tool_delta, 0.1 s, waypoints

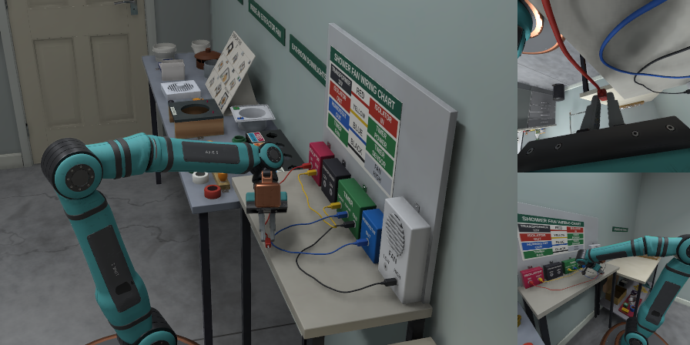R 26 967 1513, 3 66 -75, 100 -1 4, 14. Camera 1019, 0 46 89, 100 0 0

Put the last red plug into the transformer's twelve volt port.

R513461470490500490486
